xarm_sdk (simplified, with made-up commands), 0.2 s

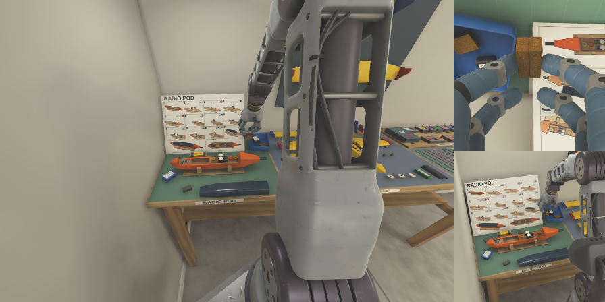R 815 -281 984, 29 -11 -95, 39 92 1, 19, tips 19 -17 147, 18 18 147, -18 15 146, -18 -16 147. Base. Head -30 38. Camera 297 146 1368, 68 -40 -61, -51 -86 0
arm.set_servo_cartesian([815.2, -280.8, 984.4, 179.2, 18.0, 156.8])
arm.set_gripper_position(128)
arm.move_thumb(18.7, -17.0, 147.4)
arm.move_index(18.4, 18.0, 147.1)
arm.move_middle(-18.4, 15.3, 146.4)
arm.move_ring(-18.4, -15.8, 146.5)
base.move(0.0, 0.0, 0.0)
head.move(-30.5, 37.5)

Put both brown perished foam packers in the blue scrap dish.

arm.set_servo_cartesian([814.3, -345.3, 968.4, 179.7, 17.9, 158.0])
arm.set_gripper_position(25)
arm.move_thumb(18.7, -13.0, 145.4)
arm.move_index(18.4, 12.0, 145.1)
arm.move_middle(-18.4, 15.7, 146.5)
arm.move_ring(-18.4, -16.2, 146.6)
base.move(0.1, 0.1, 0.0)
